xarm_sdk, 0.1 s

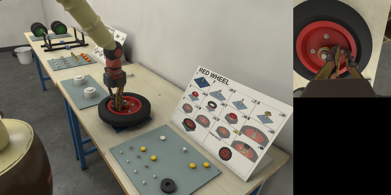R 488 248 66, 0 0 -100, -91 -42 0, 12. Base. Camera 461 -579 612, 18 84 -52, 98 -19 3
arm.set_servo_cartesian([488.4, 247.5, 66.3, 180.0, 0.0, -65.4])
arm.set_gripper_position(78)
base.move(0.0, 0.0, 0.0)

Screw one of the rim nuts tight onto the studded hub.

arm.set_servo_cartesian([488.5, 247.3, 66.6, 179.9, 0.0, -55.9])
base.move(0.0, -0.1, 0.0)
